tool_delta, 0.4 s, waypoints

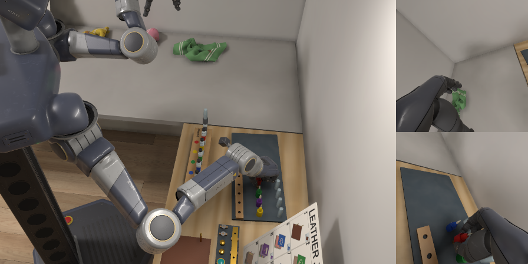R 198 1000 746, 0 100 0, 80 0 60, 5, tips 15 33 124, 15 61 125, 7 45 63, -10 43 56, -22 42 51. L -124 660 1224, 0 100 0, -91 0 -40, 96, tips 15 12 123, 21 -106 124, 4 -106 125, -13 -107 122, -28 -104 102. Base. Camera 1041, 0 72 69, 100 0 0

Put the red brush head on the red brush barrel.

R552498436500500503495t501510497i501490497m500500500r500500500l500500500 L500500500 B500500500
